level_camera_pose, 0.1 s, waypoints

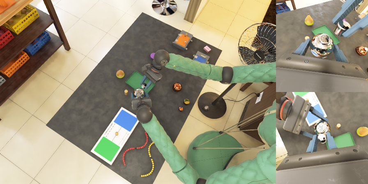R 91 1050 553, -39 85 -36, -68 0 73, 31. L 62 1114 521, -11 54 83, 99 0 13, 77. Camera 1246, 4 90 43, 100 -5 0
R523763388461585464432500573031 L516779380489554583599500513077

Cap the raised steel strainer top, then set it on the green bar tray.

R515764381461585464432500573000 L515779380489554583599500513067
